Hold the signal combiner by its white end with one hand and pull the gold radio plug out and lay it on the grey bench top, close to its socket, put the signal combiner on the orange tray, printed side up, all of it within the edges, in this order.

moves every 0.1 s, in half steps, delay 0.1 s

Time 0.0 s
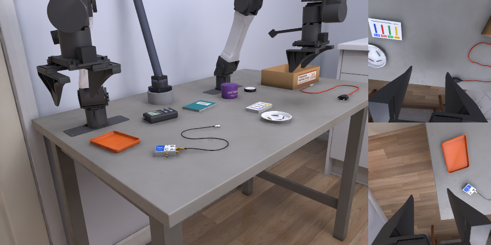C520 R441540403500600500575499566075 L597549509499600499574501568075

hold
R508502504498506498500 L496502492496506500500
R522506509498518496500 L493502480490516500495
R535512514496530492500 L485504465484528499500
R547516518496544492500 L480502449478538499500
R557518520496552490500 L473502437474546499500
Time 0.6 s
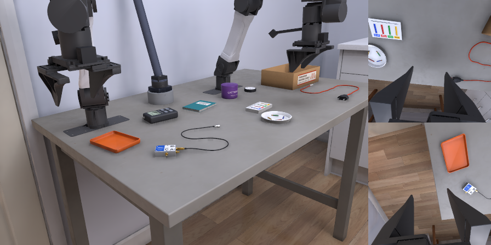C520 R442541403500600500577500564075 L596549508499600498575502566070

R563516519495560488500 L471498429470550499496
R565514517495564488500 L471496427468552499500
R565514517497566488500 L473494429468554497497
R565514517497568488500 L471494429468554497500
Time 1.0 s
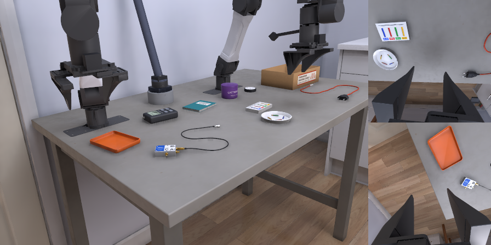C520 R449544406504600501589496545075 L593550500497599489587508549063

R567514515499568488500 L469494429468554497500
R567514515499568488500 L465492426468554495500
R567512515499568486500 L463490426466554495495
R566510513501568486500 L461486428466554495500
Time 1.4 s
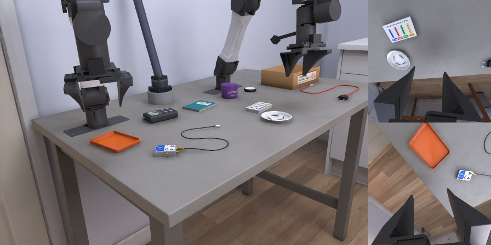C520 R455546408506600500597494524075 L590551493495598481594511531063

R566510513501568486500 L461484428466554495500
R566508511503568486500 L459480428464554494500
R566510509503568486500 L459480428464554492496
R566510509503568486500 L457480428464554492500
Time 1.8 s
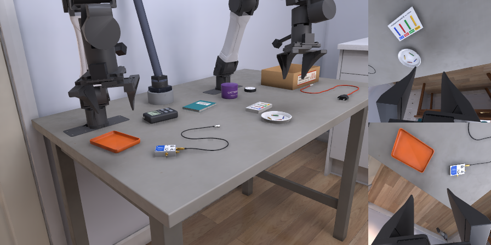C520 R462549410510600500599490498075 L585551485491596472599512510058

R566508509505568486500 L455478430464556492497
R564508509505568486500 L453478430464554492500
R564506509505568486500 L453476430464554492500
R564506507507568486500 L451476432464554492500
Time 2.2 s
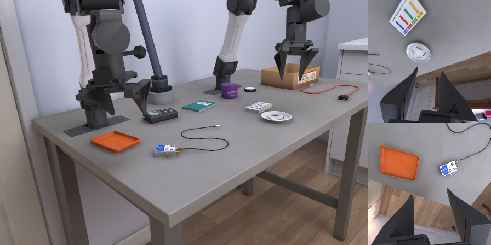C520 R470551412513599500594487469075 L580550476485592463598510485051

R562506507507568486500 L447476434464554492496
R562504503509568486500 L445476436462554492500
R558504500509568486500 L443476436462554490497
R556504500511568486500 L441474437462552490500
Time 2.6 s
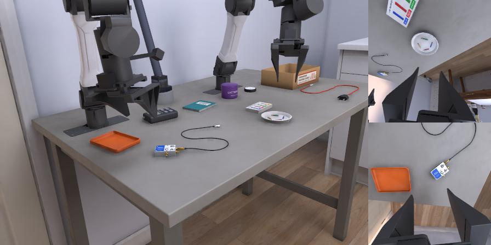C520 R476553413516599500585486449075 L574549469480588457594505467047

R556502498511568484500 L439470437460552490500
R554502500513566485500 L437468437460552490500
R552500500513566485500 L435468437458552490495
R552500502513566487500 L434468439458552490500
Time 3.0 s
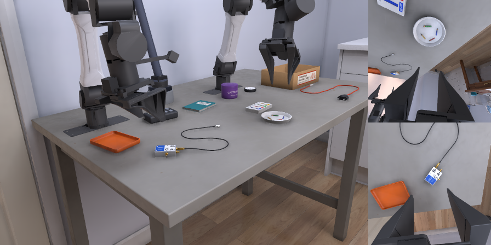C520 R482554414520598500568487428075 L568549462473583451585498448044

R550500502515566487500 L432470441458552490500
R548504504515566487500 L430468443458552490500
R546508502517566487500 L428468445458552490496
R540520502516564489500 L426466447458552490500
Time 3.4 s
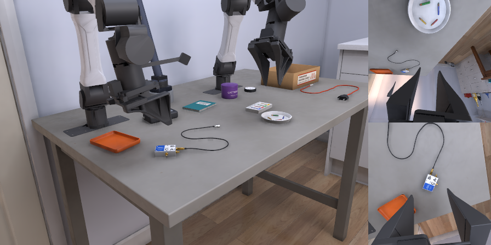C520 R487556414523597501548490413075 L560548456465577447573488433039

R534534501516560491500 L424464449456550492497
R528550501514548493500 L424464453456550492500
R520564501512536495500 L424464457458548492500
R516560499 L427464463460544492500
